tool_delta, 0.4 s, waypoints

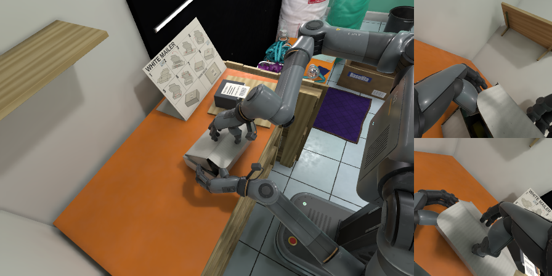R -22 615 426, -1 100 1, -93 -1 36, 57, tips 17 10 123, 27 83 125, 6 83 124, -16 83 121. L -101 663 350, -53 16 83, 85 6 53, 26, tips 17 -25 123, 25 -67 124, 6 -67 124, -14 -65 121. Camera 1641, -12 81 57, 99 14 0

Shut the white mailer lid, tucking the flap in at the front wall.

R500500501501500499499t500501500i500500499m500500500r500500500 L501504497486501506502t500502500i500500500m500499500r500497500
